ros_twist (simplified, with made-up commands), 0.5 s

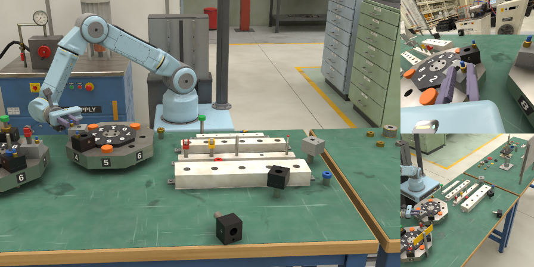R 466 -359 115, 79 62 1, 62 -79 1, 21. Base. Camera 1801 0 655, -92 4 -40, 5 100 0

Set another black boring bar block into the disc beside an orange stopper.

twist: {linear: {x: 0.008, y: 0.006, z: 0.058}, angular: {x: -0.01, y: 0.00, z: 0.01}}
gripper: {position: 0.021}
cmd_vel: {linear: {x: 0.000, y: 0.000}, angular: {z: 0.000}}
